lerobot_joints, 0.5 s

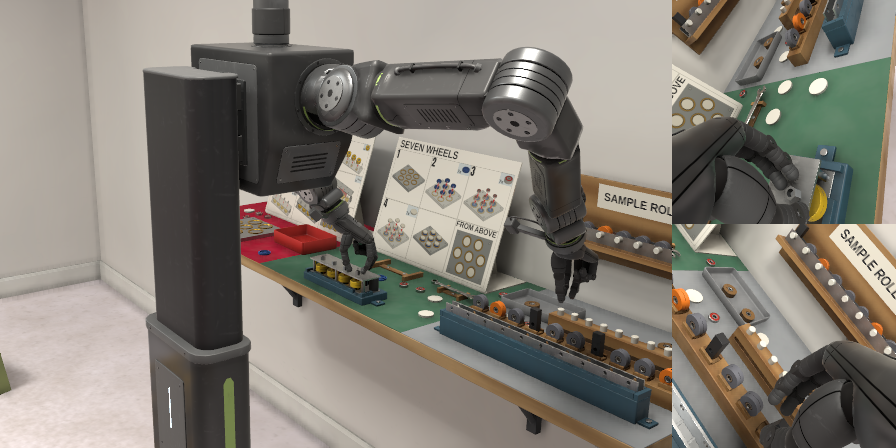R joints -19 101 -21 119 42 -17 48, 401 -379 152, 0 0 -100, 96 29 0, 16, tips 12 25 104, 20 54 105, 5 54 106, -8 33 55, -18 33 50. L joints 41 59 -89 128 20 -47 46, 342 129 71, -4 2 -100, -75 66 4, 18, tips 13 -24 104, 20 -55 105, 6 -55 105, -8 -34 55, -18 -33 50. Torso joints 825. Base. Camera -705 -1219 640, 57 78 -27, 81 -59 1
{"right_j1.pos": -19.4, "right_j2.pos": 101.2, "right_j3.pos": -21.0, "right_j4.pos": 119.0, "right_j5.pos": 42.3, "right_j6.pos": -16.6, "right_j7.pos": 47.9, "right_grip.pos": 20, "right_thumb_x.pos": 12.3, "right_thumb_y.pos": 25.0, "right_thumb_z.pos": 104.3, "right_index_x.pos": 20.1, "right_index_y.pos": 53.7, "right_index_z.pos": 105.4, "right_middle_x.pos": 5.0, "right_middle_y.pos": 54.1, "right_middle_z.pos": 105.7, "right_ring_x.pos": -8.3, "right_ring_y.pos": 33.5, "right_ring_z.pos": 55.4, "right_little_x.pos": -18.0, "right_little_y.pos": 33.1, "right_little_z.pos": 50.2, "left_j1.pos": 41.4, "left_j2.pos": 59.3, "left_j3.pos": -88.9, "left_j4.pos": 127.7, "left_j5.pos": 19.6, "left_j6.pos": -47.0, "left_j7.pos": 46.3, "left_grip.pos": 22, "left_thumb_x.pos": 12.7, "left_thumb_y.pos": -24.1, "left_thumb_z.pos": 104.3, "left_index_x.pos": 19.8, "left_index_y.pos": -54.6, "left_index_z.pos": 104.9, "left_middle_x.pos": 5.7, "left_middle_y.pos": -55.1, "left_middle_z.pos": 105.1, "left_ring_x.pos": -8.0, "left_ring_y.pos": -34.3, "left_ring_z.pos": 55.2, "left_little_x.pos": -17.7, "left_little_y.pos": -32.8, "left_little_z.pos": 50.2, "t1.pos": 825.0, "forward.pos": 0.0, "left.pos": 0.0, "turn_left.pos": 0.0}

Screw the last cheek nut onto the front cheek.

{"right_j1.pos": -19.4, "right_j2.pos": 101.1, "right_j3.pos": -20.9, "right_j4.pos": 119.0, "right_j5.pos": 42.3, "right_j6.pos": -16.7, "right_j7.pos": 47.9, "right_grip.pos": 20, "right_thumb_x.pos": 12.3, "right_thumb_y.pos": 24.6, "right_thumb_z.pos": 104.4, "right_index_x.pos": 20.1, "right_index_y.pos": 53.8, "right_index_z.pos": 105.3, "right_middle_x.pos": 5.0, "right_middle_y.pos": 54.2, "right_middle_z.pos": 105.7, "right_ring_x.pos": -8.3, "right_ring_y.pos": 33.4, "right_ring_z.pos": 55.3, "right_little_x.pos": -17.8, "right_little_y.pos": 33.1, "right_little_z.pos": 50.3, "left_j1.pos": 28.8, "left_j2.pos": 51.4, "left_j3.pos": -81.3, "left_j4.pos": 130.1, "left_j5.pos": -0.7, "left_j6.pos": -74.0, "left_j7.pos": 78.6, "left_grip.pos": 22, "left_thumb_x.pos": 12.7, "left_thumb_y.pos": -24.3, "left_thumb_z.pos": 104.3, "left_index_x.pos": 19.8, "left_index_y.pos": -55.3, "left_index_z.pos": 104.7, "left_middle_x.pos": 5.7, "left_middle_y.pos": -55.6, "left_middle_z.pos": 105.3, "left_ring_x.pos": -8.0, "left_ring_y.pos": -34.3, "left_ring_z.pos": 55.2, "left_little_x.pos": -17.4, "left_little_y.pos": -32.9, "left_little_z.pos": 50.0, "t1.pos": 825.0, "forward.pos": 0.0, "left.pos": 0.1, "turn_left.pos": 0.0}
